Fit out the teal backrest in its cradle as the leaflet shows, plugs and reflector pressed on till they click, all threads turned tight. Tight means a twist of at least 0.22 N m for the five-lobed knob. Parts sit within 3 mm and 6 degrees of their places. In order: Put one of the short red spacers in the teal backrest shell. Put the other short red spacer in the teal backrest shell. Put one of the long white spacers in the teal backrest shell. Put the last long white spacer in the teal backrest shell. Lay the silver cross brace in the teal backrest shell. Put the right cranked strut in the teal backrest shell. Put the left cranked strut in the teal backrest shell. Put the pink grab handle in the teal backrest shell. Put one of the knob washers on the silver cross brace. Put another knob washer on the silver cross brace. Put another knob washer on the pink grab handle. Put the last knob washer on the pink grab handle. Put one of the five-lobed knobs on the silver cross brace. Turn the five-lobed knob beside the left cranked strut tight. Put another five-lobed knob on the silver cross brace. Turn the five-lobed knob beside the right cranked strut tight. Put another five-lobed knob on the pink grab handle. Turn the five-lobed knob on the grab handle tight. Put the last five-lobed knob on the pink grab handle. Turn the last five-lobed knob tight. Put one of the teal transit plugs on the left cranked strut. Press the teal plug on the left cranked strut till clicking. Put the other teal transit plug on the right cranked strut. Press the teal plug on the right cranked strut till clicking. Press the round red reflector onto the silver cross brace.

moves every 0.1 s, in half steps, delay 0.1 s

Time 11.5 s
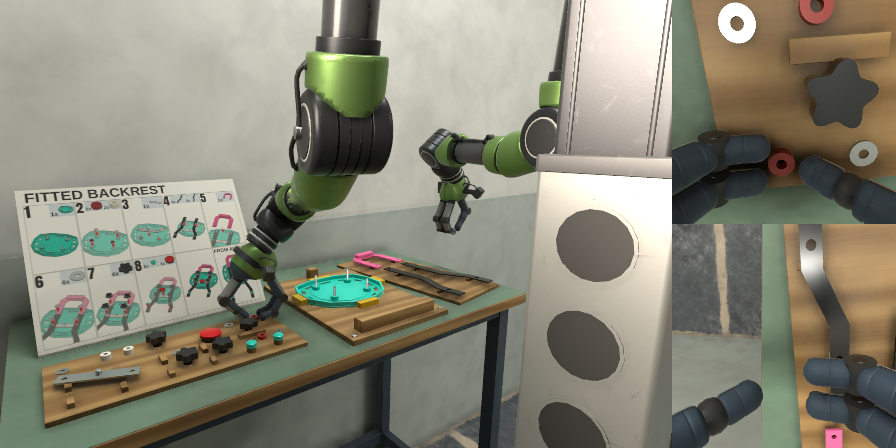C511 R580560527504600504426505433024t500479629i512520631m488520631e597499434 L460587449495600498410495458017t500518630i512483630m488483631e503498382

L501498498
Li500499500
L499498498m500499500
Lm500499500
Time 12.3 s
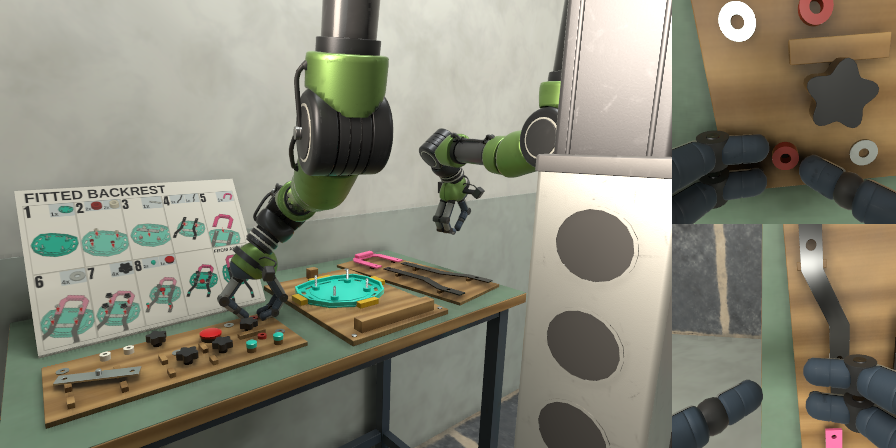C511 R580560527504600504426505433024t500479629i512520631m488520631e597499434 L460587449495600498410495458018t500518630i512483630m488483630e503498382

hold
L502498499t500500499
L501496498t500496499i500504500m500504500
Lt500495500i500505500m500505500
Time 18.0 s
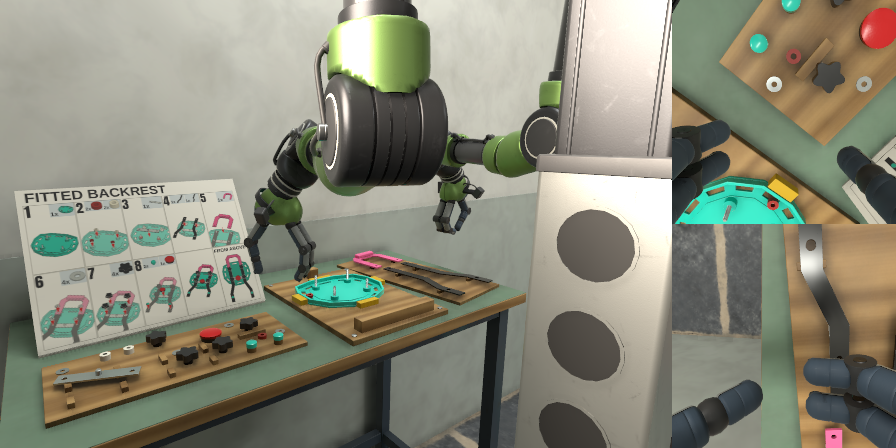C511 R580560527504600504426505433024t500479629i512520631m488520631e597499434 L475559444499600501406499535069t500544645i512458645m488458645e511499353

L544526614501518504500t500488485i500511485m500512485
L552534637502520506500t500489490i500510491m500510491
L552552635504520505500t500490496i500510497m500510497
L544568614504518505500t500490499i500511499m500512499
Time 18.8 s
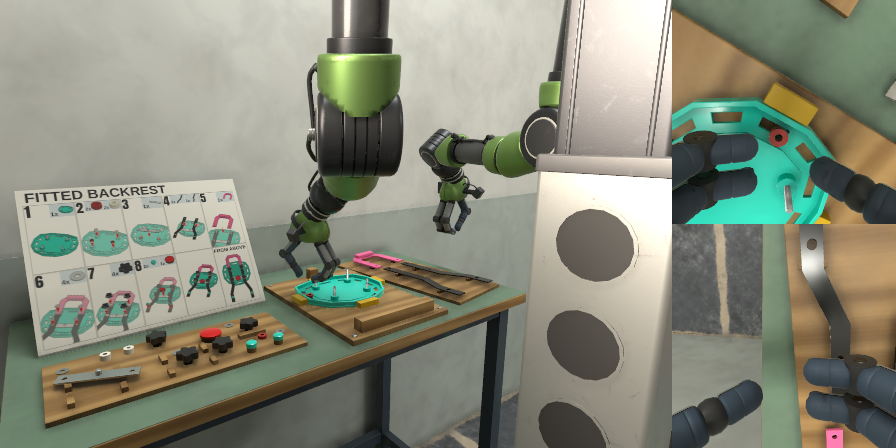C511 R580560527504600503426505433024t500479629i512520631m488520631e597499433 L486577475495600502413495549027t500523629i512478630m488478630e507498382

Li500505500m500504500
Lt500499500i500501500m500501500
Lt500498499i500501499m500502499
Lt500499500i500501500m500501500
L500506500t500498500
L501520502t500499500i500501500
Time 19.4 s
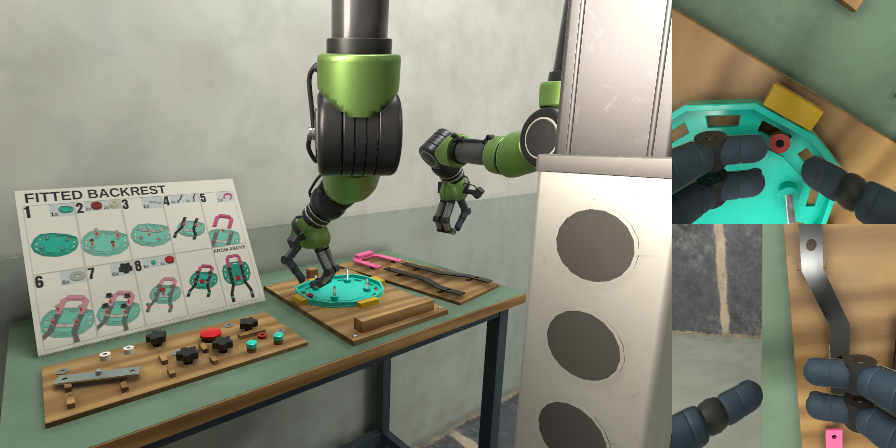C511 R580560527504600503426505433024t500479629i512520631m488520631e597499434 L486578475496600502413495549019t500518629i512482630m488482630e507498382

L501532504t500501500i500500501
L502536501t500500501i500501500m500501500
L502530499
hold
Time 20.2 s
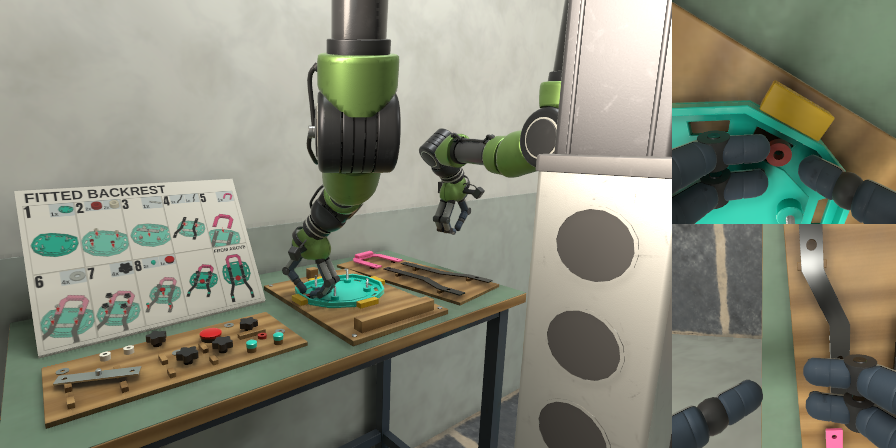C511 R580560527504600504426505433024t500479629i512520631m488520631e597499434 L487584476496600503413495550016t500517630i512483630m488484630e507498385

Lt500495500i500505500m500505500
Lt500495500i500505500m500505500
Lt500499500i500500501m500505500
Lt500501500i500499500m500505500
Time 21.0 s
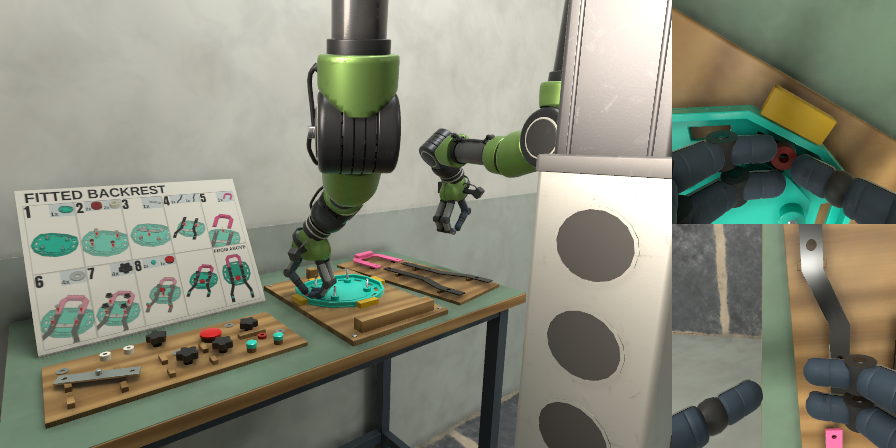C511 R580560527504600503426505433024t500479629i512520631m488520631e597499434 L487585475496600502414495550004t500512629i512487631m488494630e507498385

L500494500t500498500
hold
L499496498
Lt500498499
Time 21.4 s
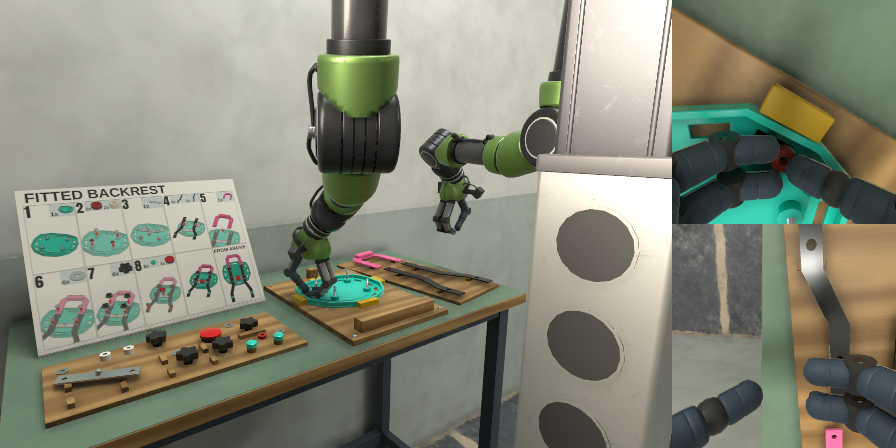C511 R580560527504600504426505433024t500479629i512520631m488520631e597499434 L487584475496600503414495550002t500510629i512489630m488492630e507498385

hold
Lm500501500
L501494498
L501464498
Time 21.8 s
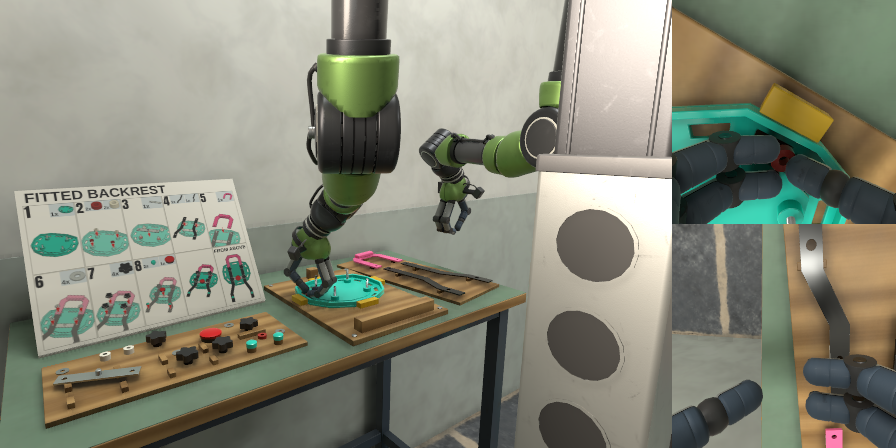C511 R580560527504600504426505433024t500479629i512520631m488520631e597499434 L487584475496600503414495550002t500510629i512489630m488492630e507498384

L509434495
L541426484503500503500
L575442472504500507500
L584478467505502509500
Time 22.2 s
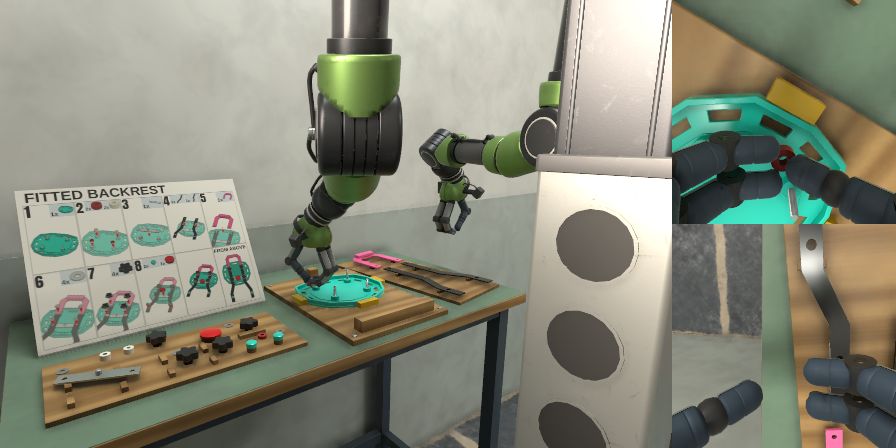C511 R580560527504600503426505433024t500479629i512520631m488520631e597499434 L490575474495600503414494550002t500510629i512489630m488492630e508499378

L567504474504502507500
L539514484
hold
hold
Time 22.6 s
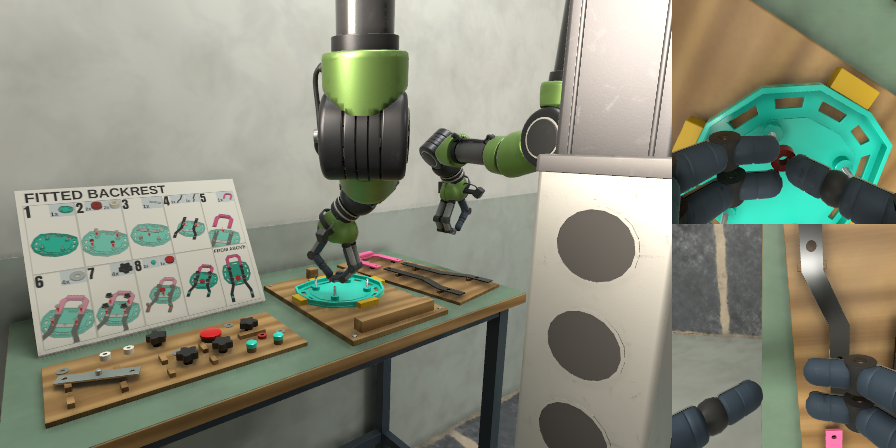C511 R580560527504600504426505433024t500479629i512520631m488520631e597499434 L501574470491599506414489551002t500510629i512489630m488492630e509499376

hold
hold
hold
L499500496
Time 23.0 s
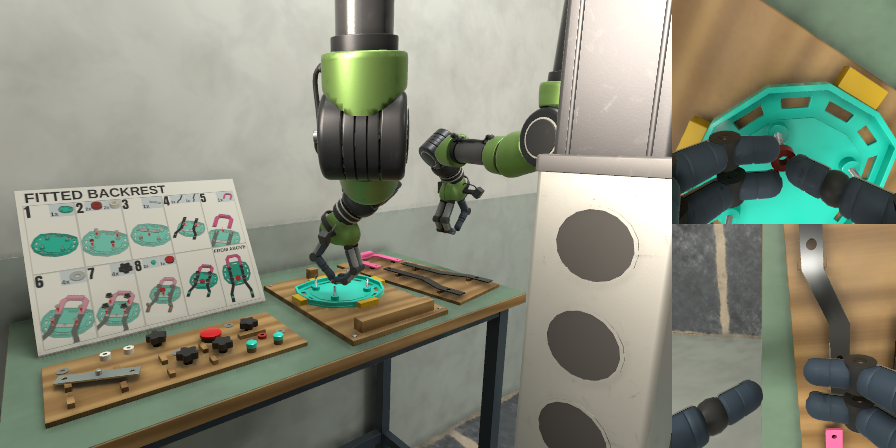C511 R580560527504600503426505433024t500479629i512520631m488520631e597499434 L501575470491599506414489551002t500510629i512489630m488492630e509499376

L499502496
L499506498
L501508498
L501510498
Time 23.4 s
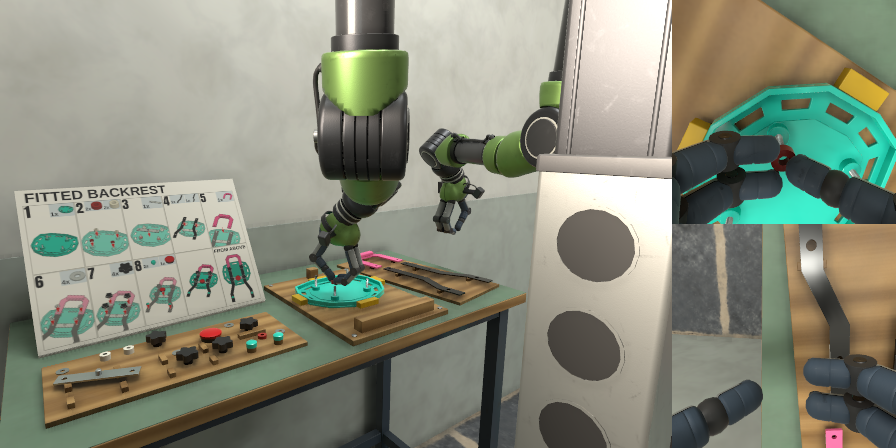C511 R580560527504600504426505433024t500479629i512520631m488520631e597499434 L501575470491599505414489551002t500510629i512489630m488492630e509499376

L501512498
L499512498i500501500
L499512498
L499512498
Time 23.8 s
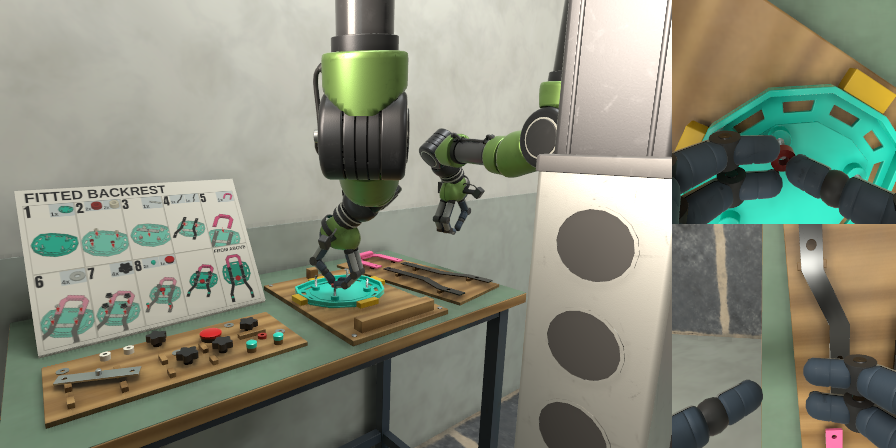C511 R580560527504600504426505433024t500479629i512520631m488520631e597499434 L501577470491599505414489551002t500510629i512489631m488492630e509499376

L501512498
L501512498i500502499
L501512498
L501512498
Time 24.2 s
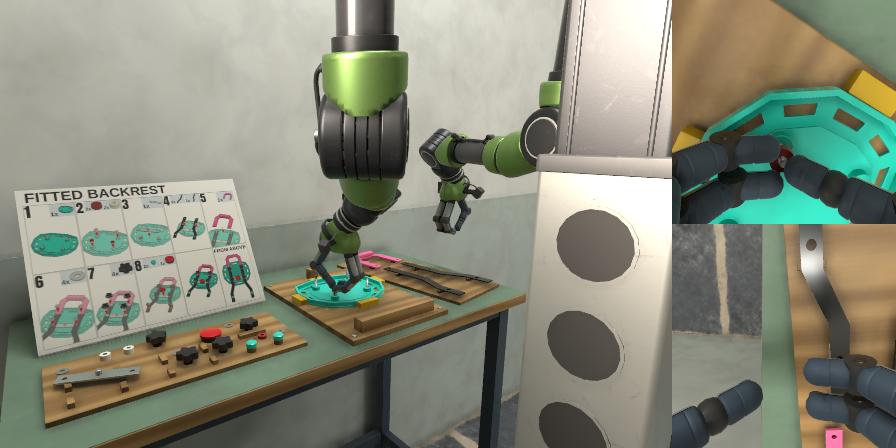C511 R580560527504600504426505433024t500479629i512520631m488520631e597499434 L501579470491599506414489551001t500509628i512489631m488493630e509499377

L499498498t500499500
hold
hold
hold
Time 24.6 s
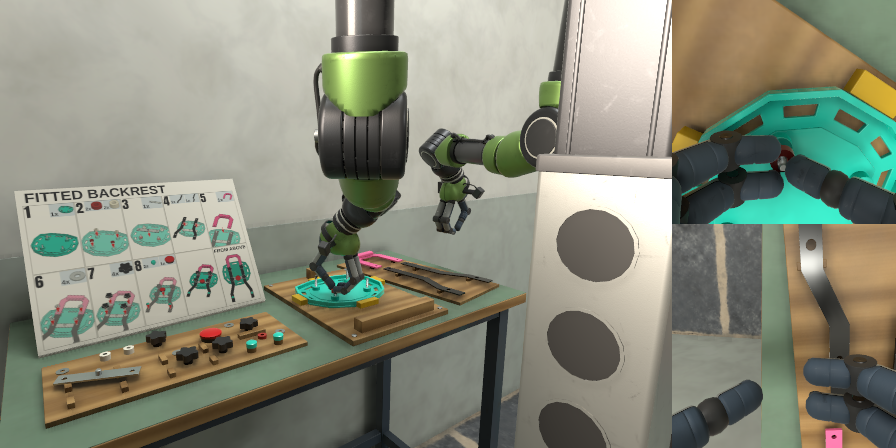C511 R580560527504600503426505433024t500479629i512520631m488520631e597499434 L501580470491599505414490551001t500509629i512489631m488493630e509499377

L501498498
hold
hold
L501502498
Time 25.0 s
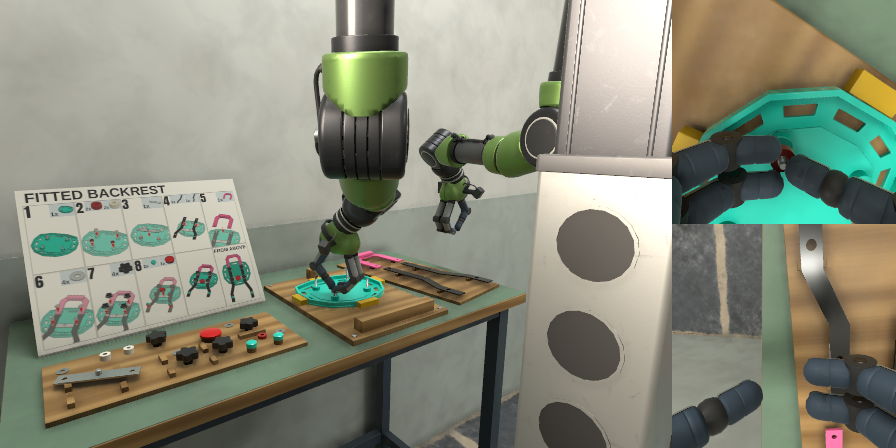C511 R580560527504600504426505433024t500479629i512520631m488520631e597499434 L501579470491599505414489551001t500510629i512490630m488493630e509499377

L501504498
L501506498t500498499
L501508496i500501500
L501510496
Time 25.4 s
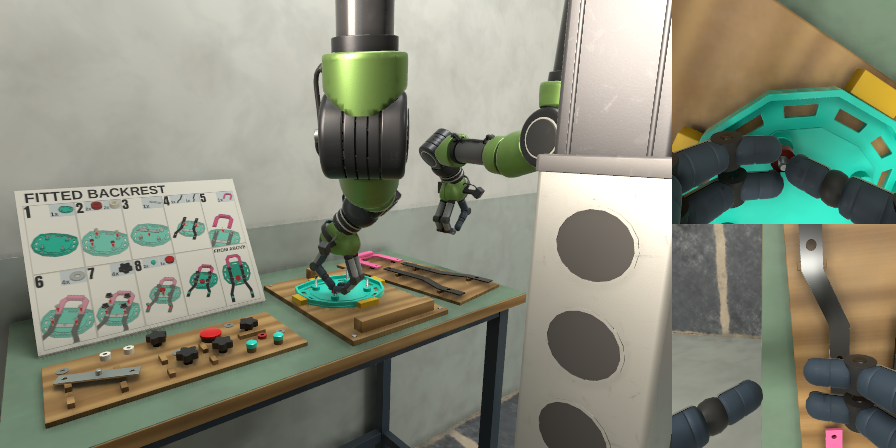C511 R580560527504600504426505433024t500479629i512520631m488520631e597499434 L501580470491599506414489551001t500510629i512490630m488493630e509499377

L501512496
hold
hold
L501502498
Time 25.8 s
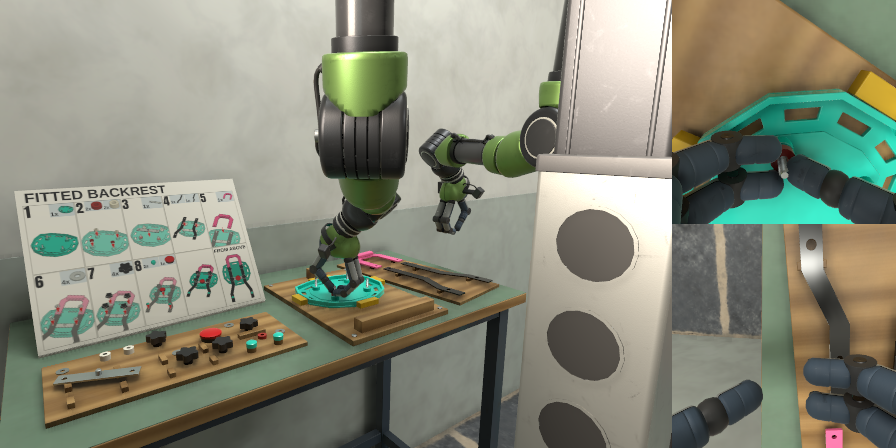C511 R580560527504600503426505433024t500479629i512520631m488520631e597499434 L501582470491599505414490551001t500510629i512490631m488493630e509499378

hold
hold
L499498498
hold
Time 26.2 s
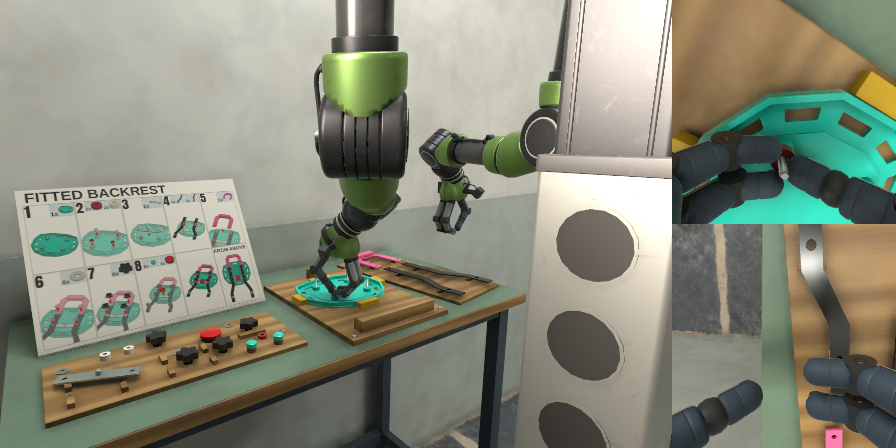C511 R580560527504600504426505433024t500479629i512520631m488520631e597499434 L501582470491599505414489551001t500510629i512490631m488493630e509499378

hold
L501500498
hold
Lt500499500
Lt500501500i500499500
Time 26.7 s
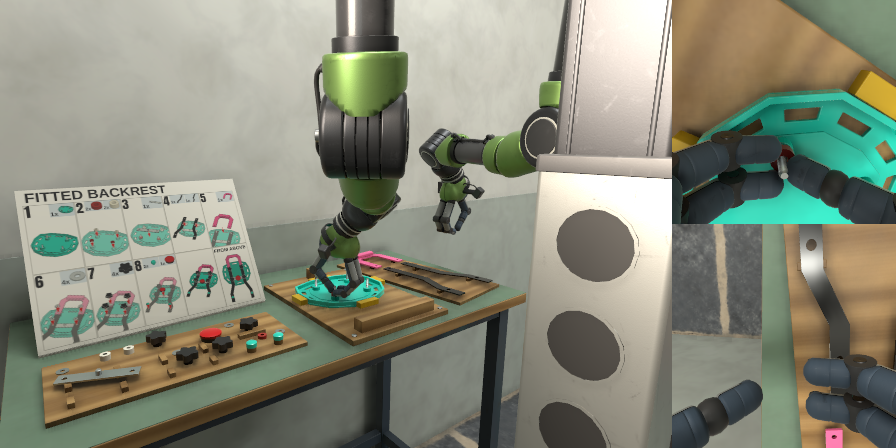C511 R580560527504600504426505433024t500479629i512520631m488520631e597499434 L501582470491599505414490551001t500510629i512490631m488493630e509499378

Lt500502500i500498500m500498500
Lt500503500i500497500m500496500
Lt500504500i500495500m500495500
Lt500506500i500495500m500492500
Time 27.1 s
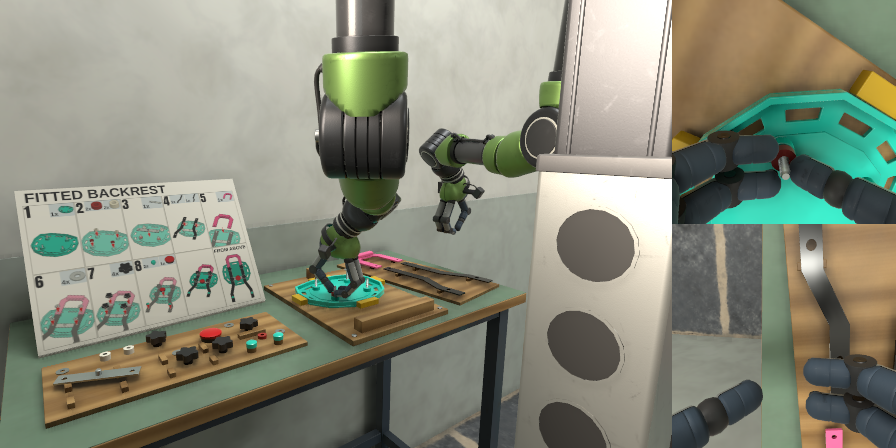C511 R580560527504600504426505433024t500479629i512520631m488520631e597499434 L501582470491599505414489551007t500513629i512487631m488490630e509499378

hold
Lm500496501
hold
hold
L499478496
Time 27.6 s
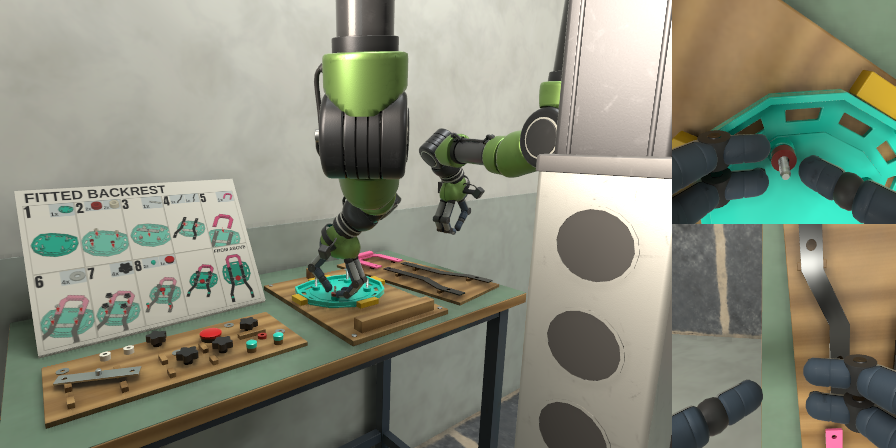C511 R580560527504600504426505433024t500479629i512520631m488520631e597499434 L501582470491599505414489551017t500518629i512483631m488484631e509499378

L495444491498500499500t500501501m500499500
L481430462484498496500t500509501i500491500m500490500
L456440419466498491500t500518503i500483503m500482503
L434466382452496487500t500523514i500476514m500476514
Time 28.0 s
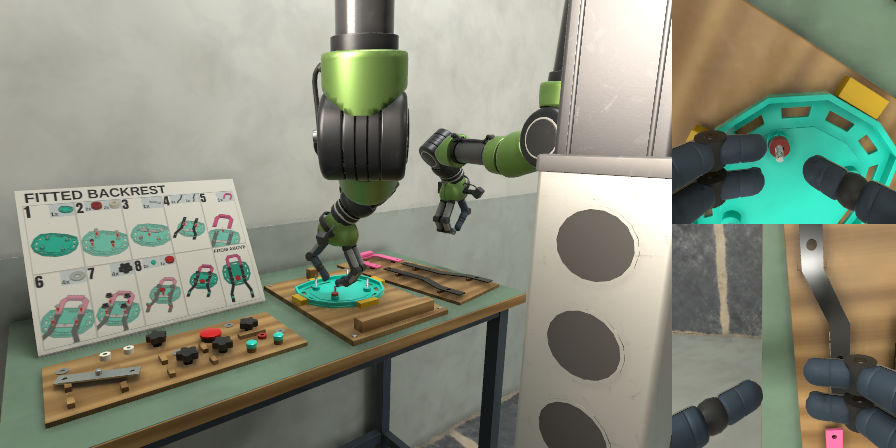C511 R580560527504600503426505433024t500479629i512520631m488520631e597499434 L498573465493600498414495551033t500526631i512476632m488475632e508499373

L423486364444496485500t500520514i500478514m500478514
L422496362443496483500
L426500367443498483500t500507504i500494504m500494504
L438504387452498485500
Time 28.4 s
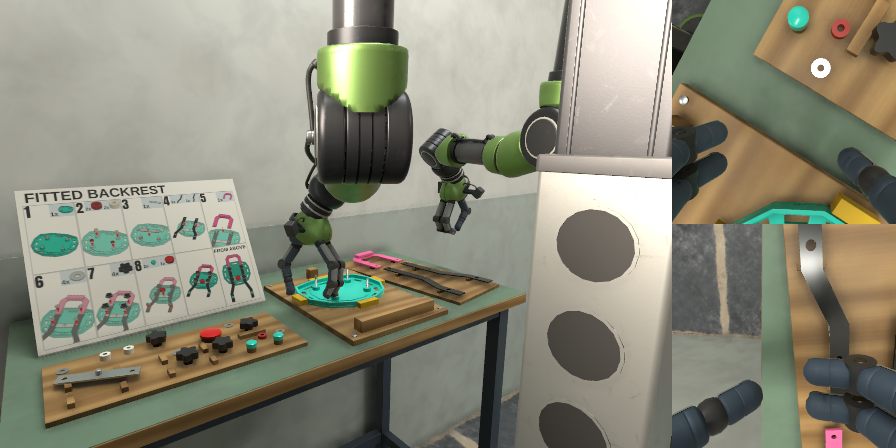C511 R580560527504600504426505433024t500479629i512520631m488520631e597499434 L485571442503594467414519547076t500546645i512453646m488453646e508500368

L454512413464498490500i500499501m500499501
L471514444477498494500t500501500
hold
L495502489
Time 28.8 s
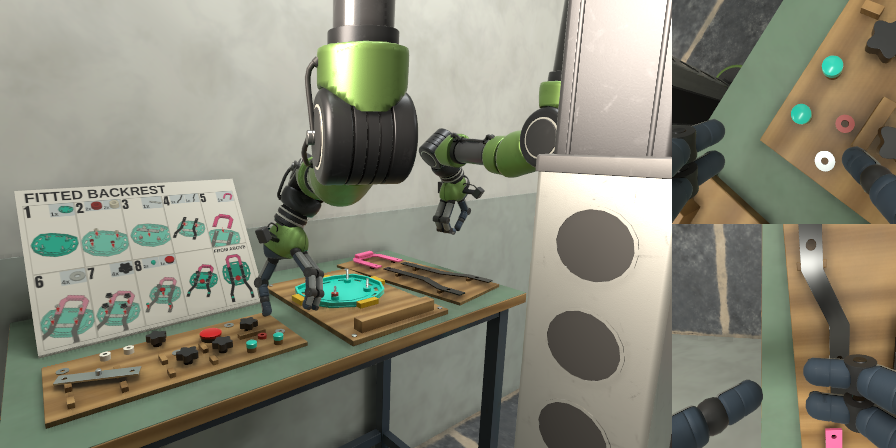C511 R580560527504600504426505433024t500479629i512520631m488520631e597499434 L479572430508587452414531542079t500549645i512453647m488452647e508500367

L499500496498500501500
hold
hold
L499510482
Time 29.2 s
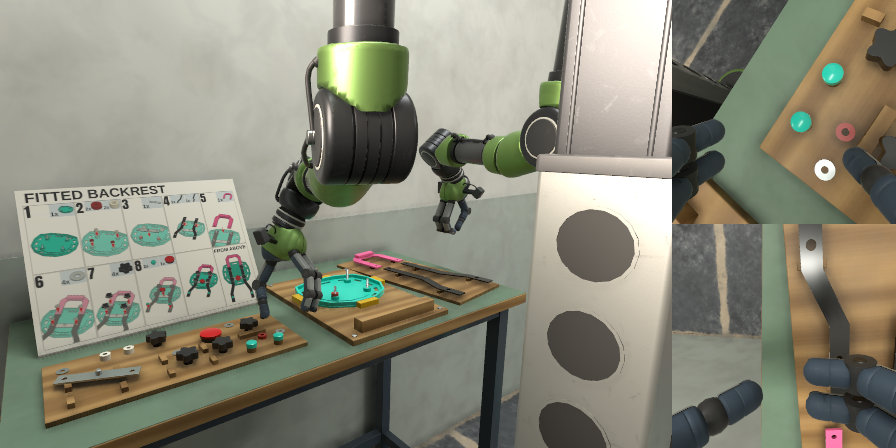C511 R580560527504600504426505433024t500479629i512520631m488520631e597499434 L479573430508587451414531541079t500549645i512453647m488452647e508500368

L498520465
L499526461
L500524473
L502520487
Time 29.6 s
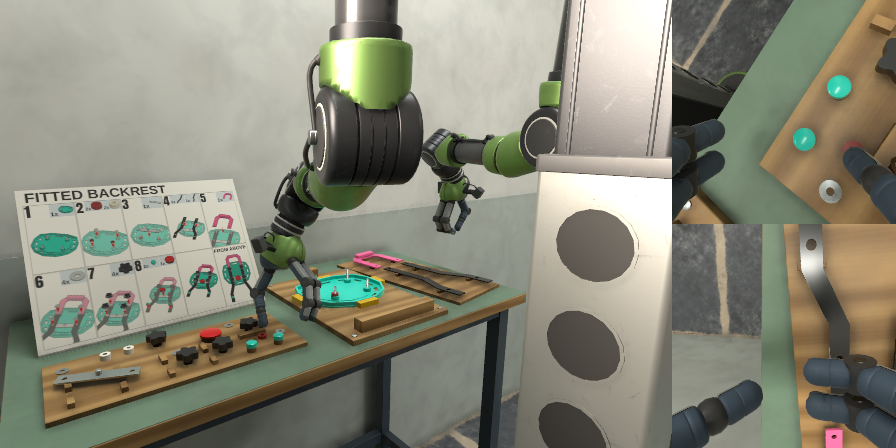C511 R580560527504600504426505433024t500479629i512520631m488520631e597499434 L479576425508587451414531541079t500549645i512453647m488452647e508500364

L507514494
L516508497
L527504498
L534500496
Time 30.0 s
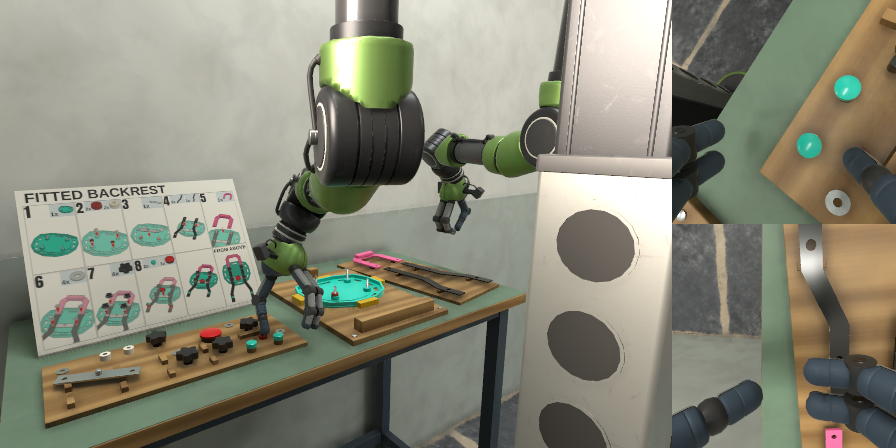C511 R580560527504600503426505433024t500479629i512520631m488520631e597499434 L481578425508587451414531541079t500549645i512453647m488452647e508500363

L536500496
L536500496
L537500498
L535500498
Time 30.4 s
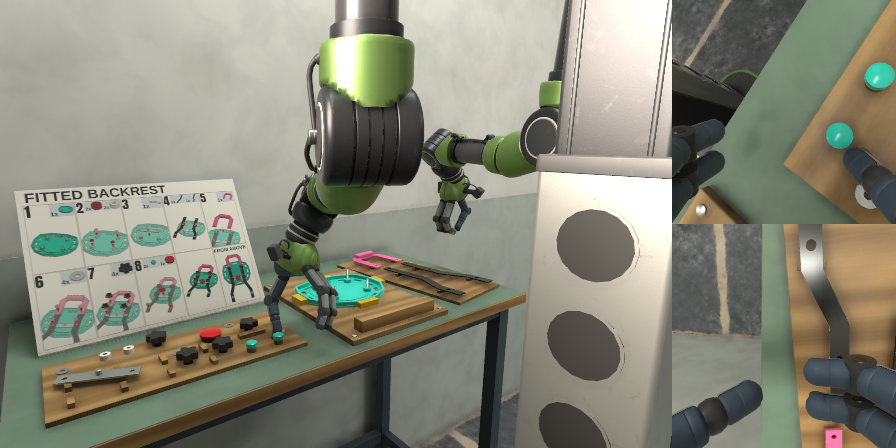C511 R580560527504600504426505433024t500479629i512520631m488520631e597499434 L487578424507587451414531541079t500549645i512452647m488452647e508499362

L530498497
L518494497
L506492498
L499492498500500500500
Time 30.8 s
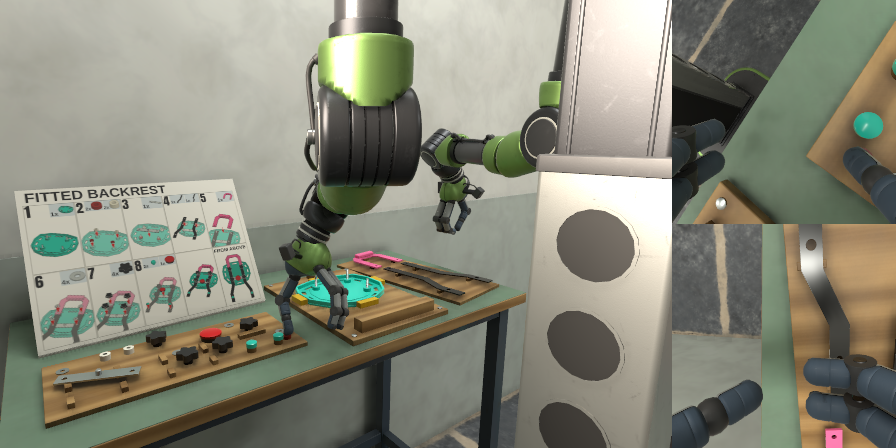C511 R580560527504600504426505433024t500479629i512520631m488520631e597499434 L491578424508587451414531541079t500549645i512452647m488452647e508499362

hold
hold
hold
L484498503521490506500t500495499i500504499m500504499
L469498507544480514500t500488489i500511489m500512489
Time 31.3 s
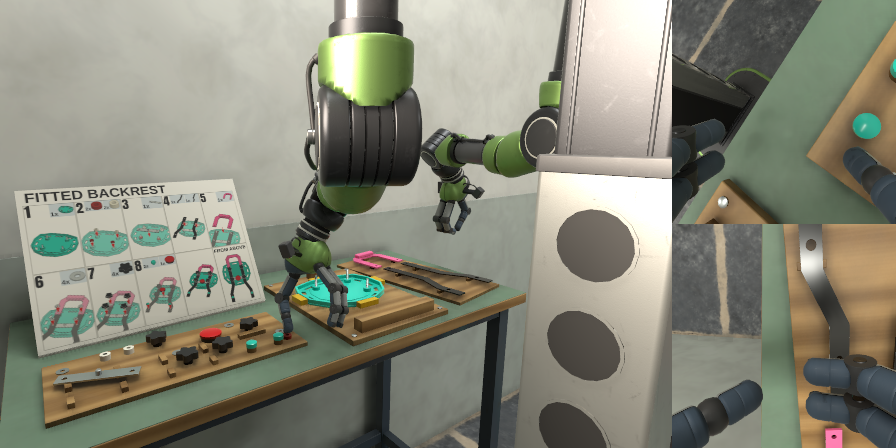C511 R580560527504600504426505433024t500479629i512520631m488520631e597499434 L490577424508587451414531541079t500549645i512453647m488452647e508499361

L453496512567470522500t500487487i500512488m500512488
L448498513574466526500t500488487i500512487m500512487
L455508511566472525500t500489492i500511492m500510492
L467518508547478520500t500489497i500510496m500510496
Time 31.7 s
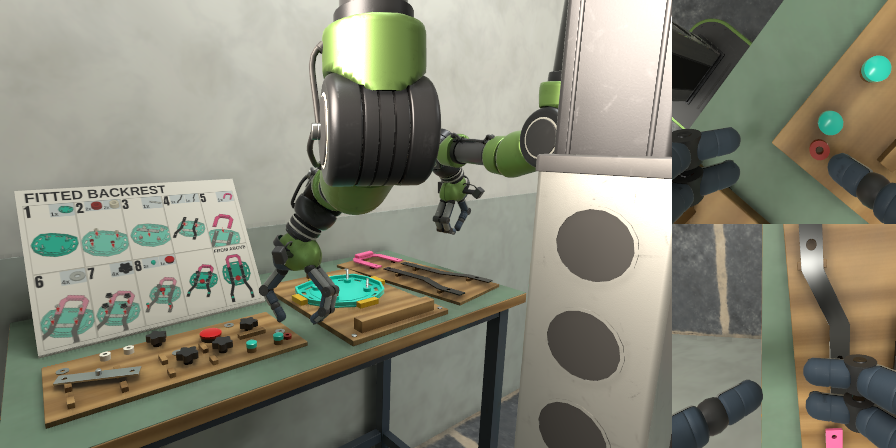C511 R580560527504600504426505433024t500479629i512520631m488520631e597499434 L483577427502599485406506533047t500533632i512468633m488469633e511497346

L483518505526488511500t500490499i500509499m500510499
Lt500499499i500501499m500501499
Lt500498499i500503499m500502499
Lt500495500i500505500m500505500
